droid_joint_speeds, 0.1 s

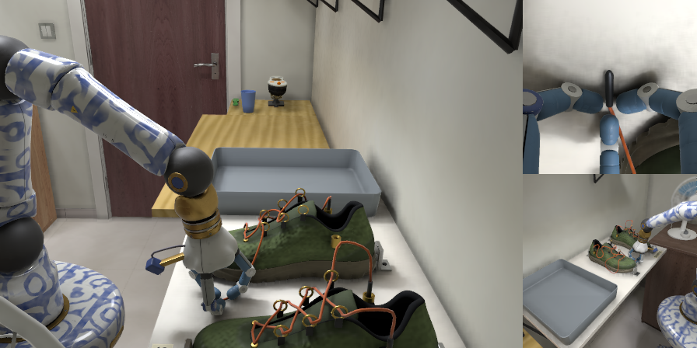R joints 25 9 19 113 5 50 -100, 476 -27 1077, 17 10 -98, -2 100 9, 15, tips 0 -15 132, 13 8 132, -14 8 132. Torso joints 573. Base. Camera 642 -643 1567, -15 92 -37, 99 17 1

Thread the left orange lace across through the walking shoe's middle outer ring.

[0.00, 0.00, 0.00, 0.00, 0.00, 0.00, 0.00, 0.90, 0.000, 0.023, 0.001, -0.017, -0.011, 0.003, 0.014, -0.009, 0.003, 0.000, 0.000, 0.000, 0.00]
